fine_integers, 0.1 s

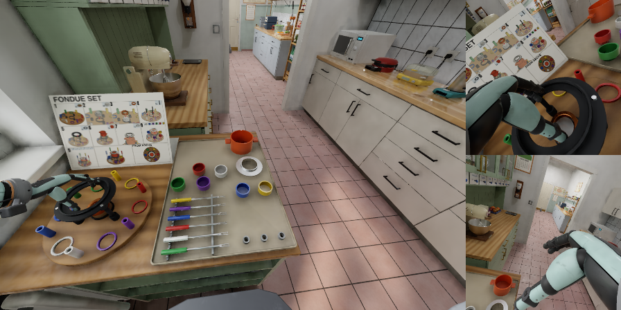R 398 -221 571, 36 41 -84, 91 -33 23, 81, tips 13 -10 103, 18 89 104, 3 90 105. L 438 392 111, 3 -24 -97, -98 17 -8, 69, tips 14 -3 106, 20 -89 104, 5 -79 106. Base. Head -6 36. Camera 147 -8 520, 72 -9 -69, -11 -99 2
39793,-22076,57063,-23206,-17412,-8472,8060,1263,-1035,10330,1783,8901,10427,339,8965,10527,43771,39205,11123,19172,-22973,3183,6886,1360,-280,10649,2015,-8921,10420,534,-7931,10625,0,0,0,-1109,6339

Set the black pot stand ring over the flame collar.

39758,-22104,57070,-23203,-17410,-8474,8060,1258,-1031,10331,1785,8895,10429,337,8960,10529,43779,39196,10812,19178,-22976,3179,8060,1984,3546,8843,2011,-8914,10422,339,-12225,8926,-8,3,0,-1107,6344
